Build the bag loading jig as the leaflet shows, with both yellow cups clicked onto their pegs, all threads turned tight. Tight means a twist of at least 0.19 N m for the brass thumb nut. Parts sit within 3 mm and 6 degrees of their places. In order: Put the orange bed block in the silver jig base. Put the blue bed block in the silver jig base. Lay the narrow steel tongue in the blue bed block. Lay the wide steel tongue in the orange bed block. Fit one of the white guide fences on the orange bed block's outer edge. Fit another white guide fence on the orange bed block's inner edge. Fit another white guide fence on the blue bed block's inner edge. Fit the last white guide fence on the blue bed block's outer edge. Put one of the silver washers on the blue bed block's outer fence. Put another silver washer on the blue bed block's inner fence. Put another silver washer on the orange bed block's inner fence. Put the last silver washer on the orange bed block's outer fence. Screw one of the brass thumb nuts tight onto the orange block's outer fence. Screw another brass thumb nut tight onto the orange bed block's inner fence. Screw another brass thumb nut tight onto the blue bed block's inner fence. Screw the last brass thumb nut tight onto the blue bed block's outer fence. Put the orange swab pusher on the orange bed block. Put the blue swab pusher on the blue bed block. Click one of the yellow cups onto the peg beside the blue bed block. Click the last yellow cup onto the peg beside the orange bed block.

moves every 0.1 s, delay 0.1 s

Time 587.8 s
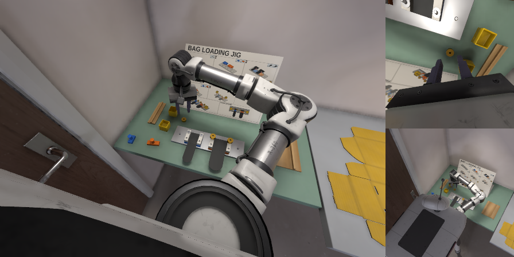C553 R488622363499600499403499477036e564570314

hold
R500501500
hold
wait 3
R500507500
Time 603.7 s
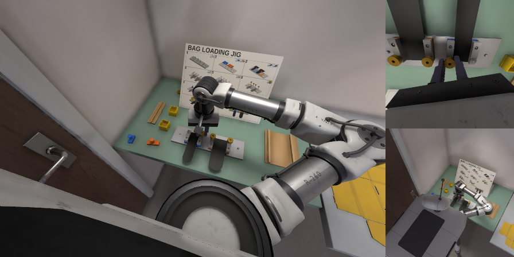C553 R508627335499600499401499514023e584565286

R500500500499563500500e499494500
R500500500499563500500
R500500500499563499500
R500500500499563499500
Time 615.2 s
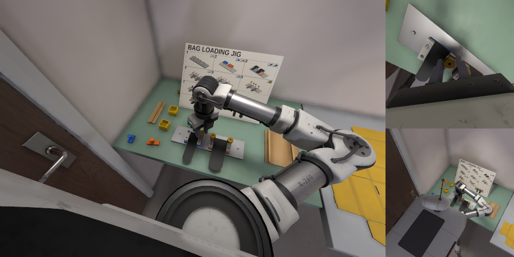C553 R508627335499600499584501554030e584575287

hold
hold
R500500500500500500470
hold
hold
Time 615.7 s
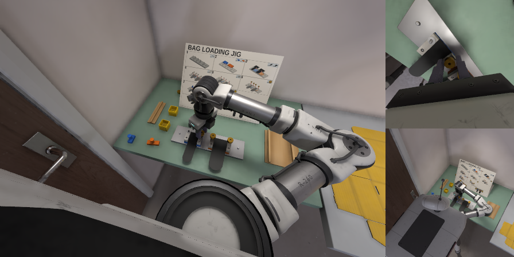C553 R508627335499600499569502572030e584575288

hold
hold
hold
R500500500500504500500
R500500500500525500500
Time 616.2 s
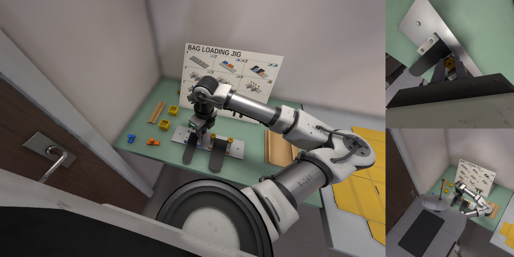C553 R508627335499600499569502572023e584575288

R500501500500548500500e501498499
R500501500500560500500
R500500500500562500500e500497500
R500500500499563500500
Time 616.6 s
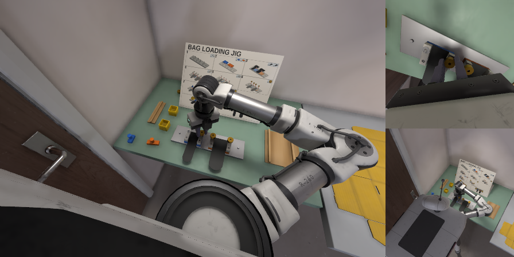C553 R508626335499600499593501536023e585574287

R500501500499563500500
R500501500499563500500e500497500
R500501500499563500500
R500501500499563500500
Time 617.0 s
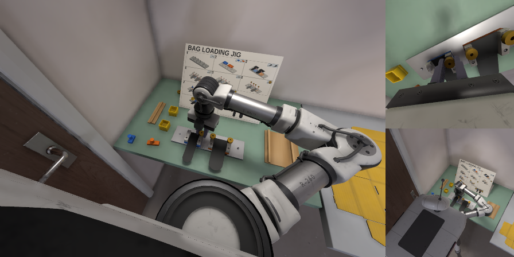C553 R508627335499600499581501442023e585573287

R500501500499563499500
R500501500499563499500e500497501
R500500500499563500500
R500500500499563500500
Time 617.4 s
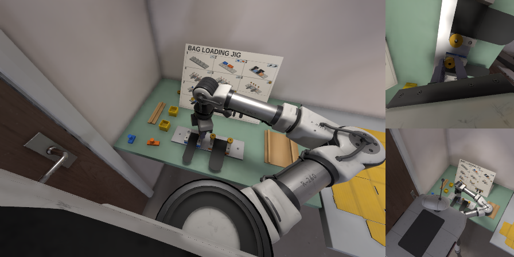C553 R508627335499600499506499400023e585571287

R500500500499563500500
R500501500499563500500
R500501500499563500500
R500500500499563500500
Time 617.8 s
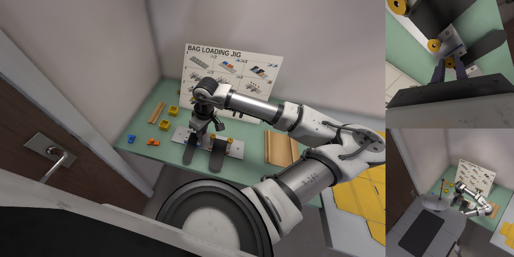C553 R508627335499600500427499432023e585569287

R500500500499563500500e499497501
R500500500499563500500
R500500500499563500500
R500501500499563500500
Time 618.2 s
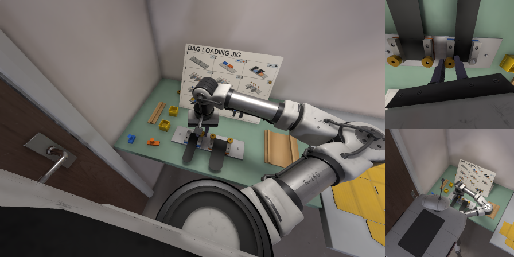C553 R508627335499600499400499503023e585566287

R500501500499564500500
R500501500499564500500
R500500500499563500500
R500500500499563500500e498492500
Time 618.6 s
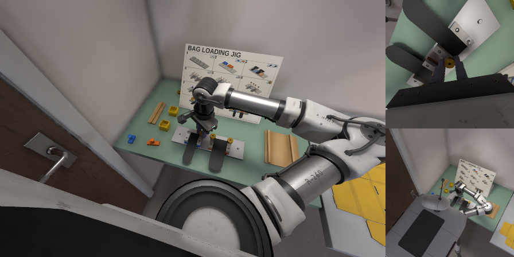C553 R508628335499600499449500586023e584562286

R500500500499559500500
R500500500499538500500
R500500500499515500500
R500500500499503500500
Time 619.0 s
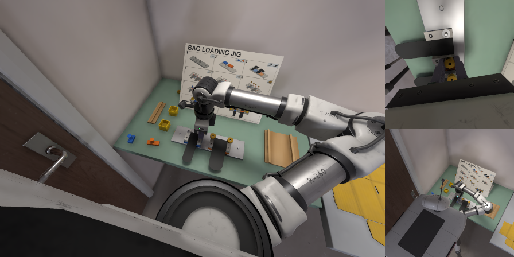C553 R508627335499600500521501598023e584559286

hold
hold
R500500500499500500510
R500500500499500500507
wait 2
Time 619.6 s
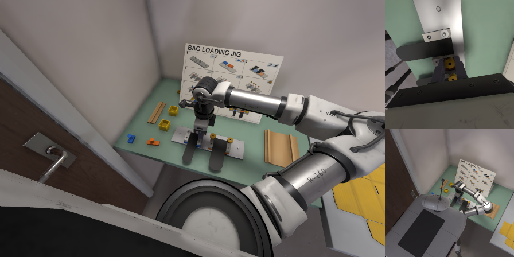C553 R508627335499600499524501597023e584558286

hold
hold
R500500500500496500500
R500500500500475500500
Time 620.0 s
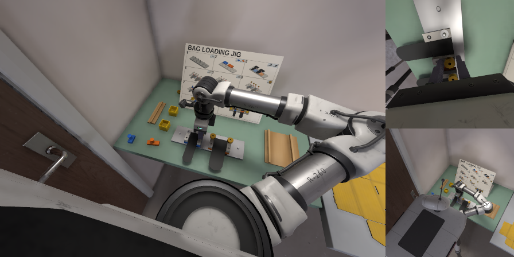C553 R508627335499600499524501597030e584558286

R500500500500453500500
R500500500500441500500e502512501
R500500500501439501500
R500501500501438501500
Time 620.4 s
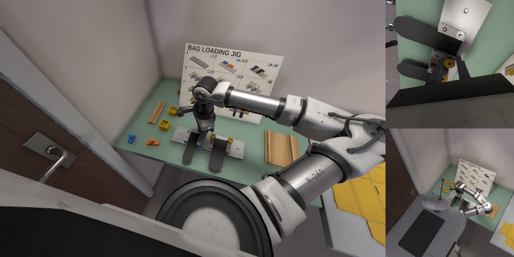C553 R508627335499600499461501592030e584561287

R500500500500438500500
R500500500500438500500
R500500500501438500500
R500500500501438500500e502511500
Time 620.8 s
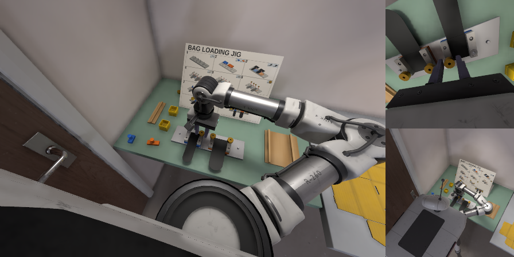C553 R508627335499600498408500539030e584564287

R500500500500438500500
R500500500500438500500
R500501500500438501500
R500500500500438501500
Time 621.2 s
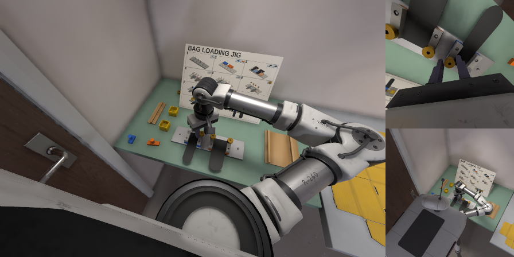C553 R508628335499600499411499455030e584568287

R500500500500438500500
R500500500501438500500e500507500
R500500500501438501500
R500500500500438501500
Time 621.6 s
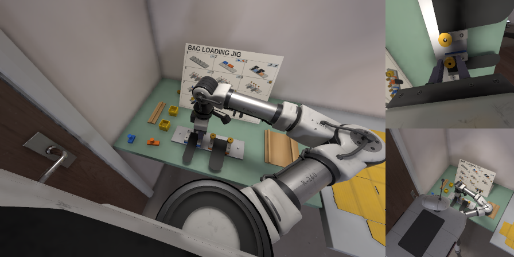C553 R508627335499600499488499401030e585569287

R500499500500438500500
R500500500500438500500
R500500500501438500500
R500500500501438501500
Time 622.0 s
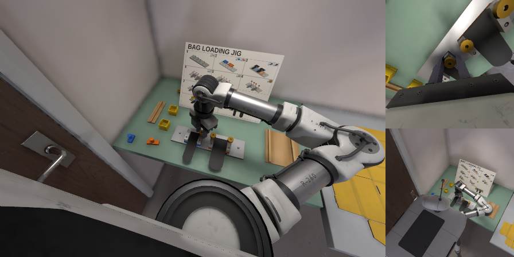C553 R508626335499600499568500427030e585571287

R500500500500438500500
R500500500500438500500
R500500500500442500500
R501501500500462500500
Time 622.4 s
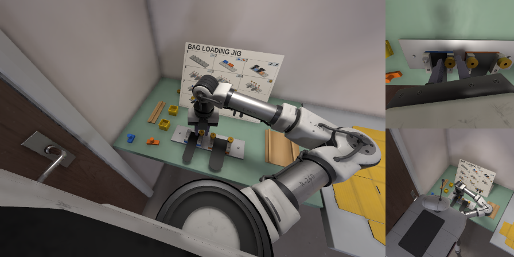C553 R508626335499600499600501505030e585573287

hold
R500500500
R499500500500500500500
R500500500500500500470
R500500500
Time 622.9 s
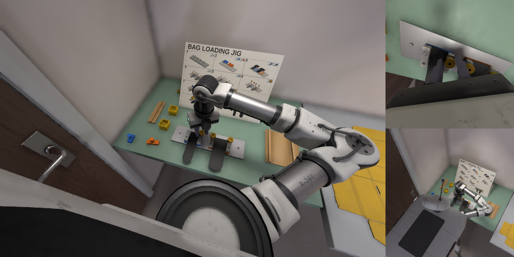C553 R508626335499600499596501528030e584573288

hold
hold
R500500500500504500500
R500500500500525500500
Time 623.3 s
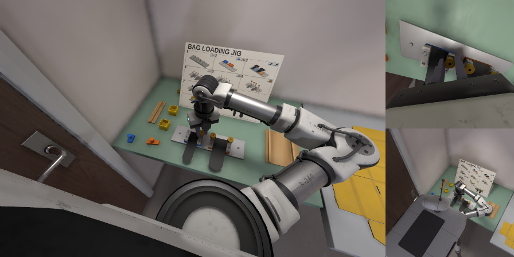C553 R508626335499600499596501528023e584573287

R500500500500547500500
R500500500500560500500
R500500500500563500500
R500501500500563500500e499496500
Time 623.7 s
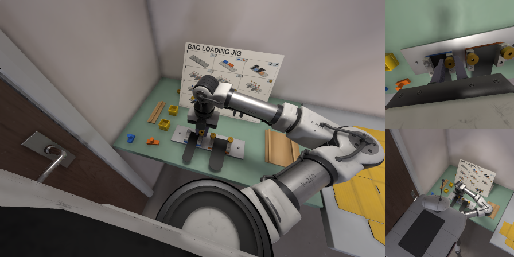C553 R508626335499600499593501464023e585572287

R500501500499563500500
R500501500499563500500
R500501500499563499500
R500501500499563499500
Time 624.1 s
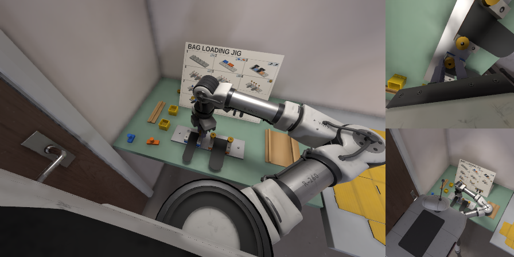C553 R508626335499600499541500409023e585569287

R500501500499563500500e498494501
R500501500499563500500
R500502500499563500500
R499502500499564500500
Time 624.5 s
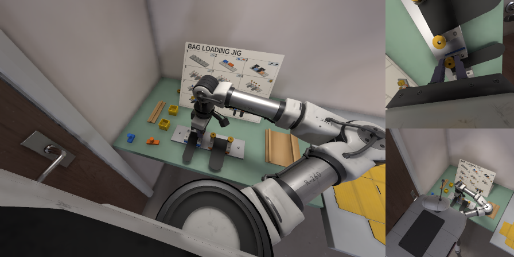C553 R508626335499600499446499416023e585566287

R499502500499564500500e498495502
R500502500499563500500
R500502500499563500500
R500502500499563500500
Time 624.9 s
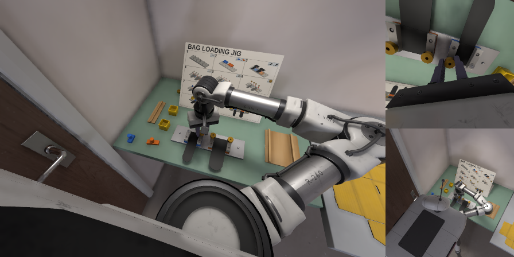C553 R508626335499600499401499489023e584563286

R500502500499560500500
R500502500500540500500
R500502500500518500500
hold
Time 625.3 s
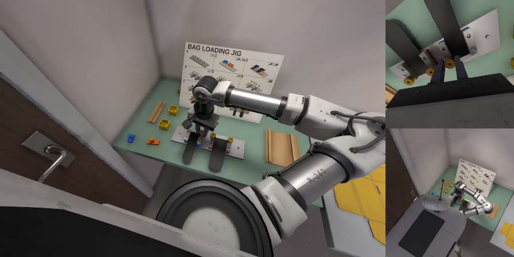C553 R508626335499600499415500553024e584559286

hold
R500502501500500500510
R500502501500500500506
hold
hold
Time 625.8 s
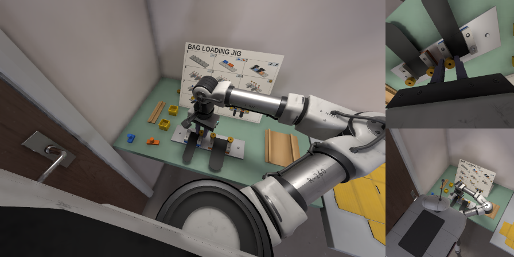C553 R508627335499600499416500554029e584559286

hold
hold
hold
hold
R500493499500500500506
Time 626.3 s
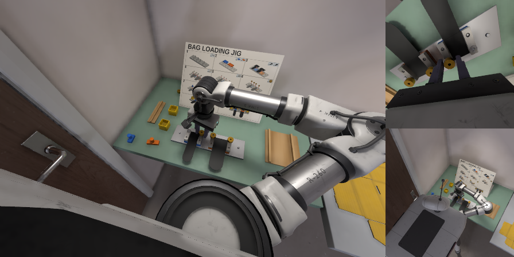C553 R508627335499600499416500554030e584559286

R499486500500499500500
R497480503499496500500
R493479508499490501500
R486483518498479501500e489502522
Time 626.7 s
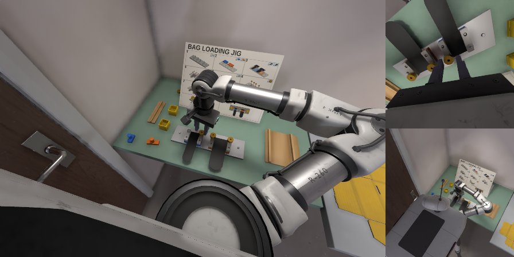C553 R507621336499600498414500551036e583557286

R480489527497469501500
R475495533496462501500
R473498535496460501500
R473499535496459500500
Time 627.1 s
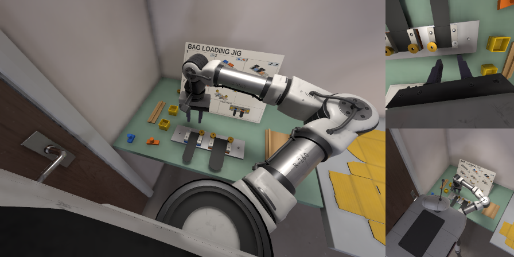C553 R499617347499600493400499509036e576558298

R473500535496459500500
R474500536496459499500
R474500536497459499500
R475499536498458498500
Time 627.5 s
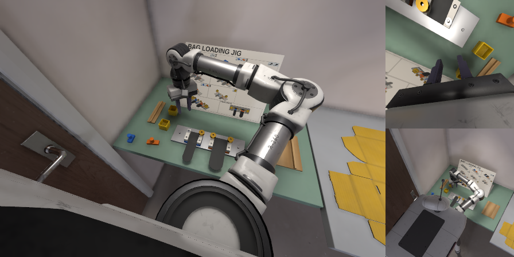C553 R488617361505599488412498453036e562560315

R475500537498458497500
R475500539498458497500e453489525
R476499543498460496500e452488521
R483498551499465495500
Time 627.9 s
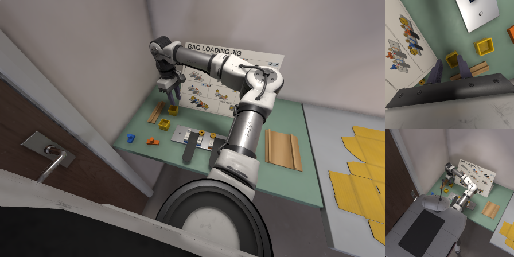C553 R479617375514598489447498416036e543560327

R490499558499471495500
R501500561499482494500
R509501560500491494500
R512501553501497495500
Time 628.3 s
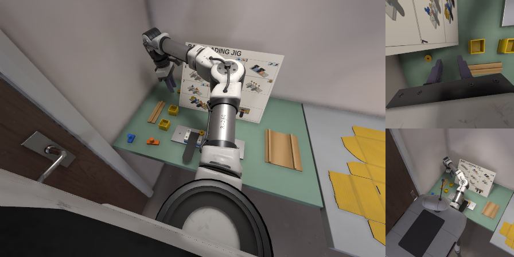C553 R475617400525597494485497401036e522559335

R511502542501499496500
R508503527501500497500
R505504514
R503504506
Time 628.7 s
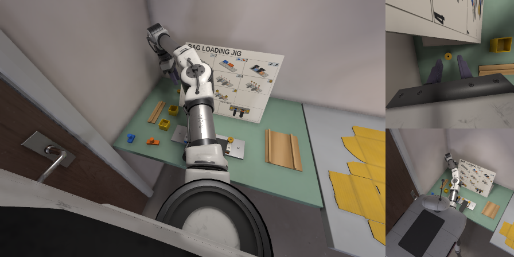C553 R478617415530595494487498401036e502563337

hold
hold
hold
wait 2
R500501500
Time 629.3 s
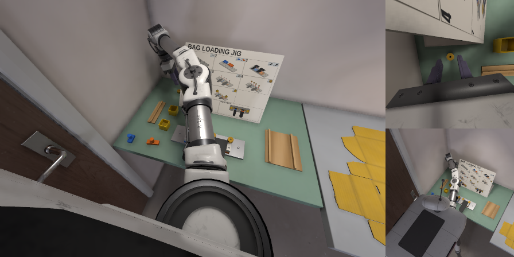C553 R479618416530595495487499401036e501564337

hold
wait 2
R500504500
R500510500
R500521501500501500500
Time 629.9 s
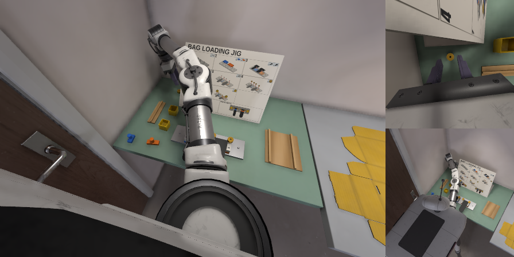C553 R479619416530595495487499401036e501564337

R501529501
R500532501
R500528501
R500521500
